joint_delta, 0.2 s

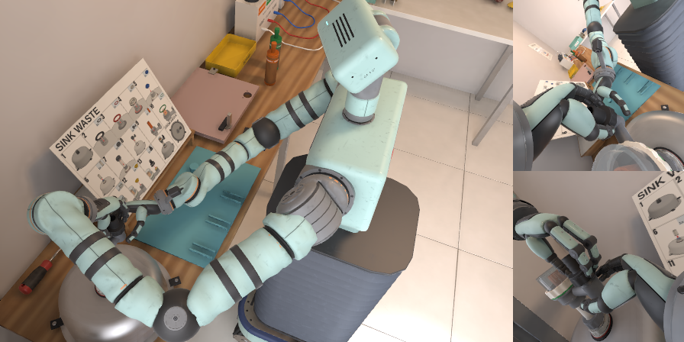R joints 58 -14 -57 58 -20 -24 155, 461 341 1003, 0 99 -14, 100 0 0, 47, tips 13 9 104, 18 70 105, 4 69 105. L joints 44 66 -17 86 149 -120 -27, 459 342 1043, 0 0 -100, 5 100 0, 35, tips 13 -14 104, 20 -62 105, 5 -62 105. Torso joints 285. Base. Camera 30 681 1839, 19 -61 -77, -93 -37 6

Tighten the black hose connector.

R500501500500500501500499t500499500i500500500m500500500 L500501499500501500502485t499490498i500505499m500505499 B500500500
